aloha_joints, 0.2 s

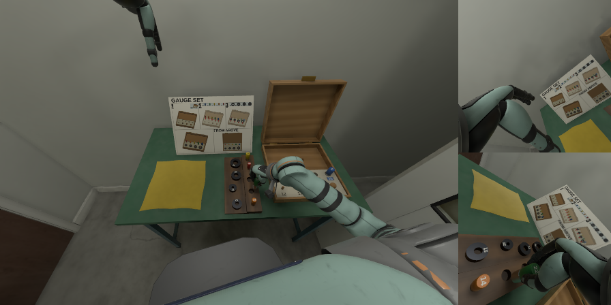R joints 2 41 -21 131 54 -89 46, 351 -205 114, 0 0 -100, 92 38 0, 15, tips 13 24 104, 18 51 105, 3 52 105. L joints 124 47 -82 87 124 -101 98, 487 42 544, 0 0 -100, -100 0 0, 81, tips 13 10 103, 18 -89 104, 3 -90 105. Torso joints 390. Base. Head -14 49. Camera 76 -19 658, 63 -16 -76, -25 -97 0
[2.160, 0.828, -1.434, 1.525, 2.159, -1.758, 1.717, 1.00, 0.013, 0.010, 0.103, 0.018, -0.089, 0.104, 0.003, -0.090, 0.105, 0.036, 0.710, -0.373, 2.287, 0.941, -1.547, 0.802, 0.19, 0.013, 0.024, 0.104, 0.018, 0.051, 0.105, 0.003, 0.052, 0.105, 0.390, 0.000, 0.000, 0.000, -0.248, 0.851]

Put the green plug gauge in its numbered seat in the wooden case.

[2.162, 0.827, -1.435, 1.526, 2.160, -1.758, 1.718, 1.00, 0.013, 0.010, 0.103, 0.018, -0.089, 0.104, 0.003, -0.090, 0.105, -0.010, 0.824, -0.262, 2.291, 1.060, -1.477, 0.731, 0.00, 0.015, 0.048, 0.095, 0.017, 0.035, 0.099, 0.004, 0.043, 0.101, 0.390, 0.000, 0.000, 0.000, -0.248, 0.850]
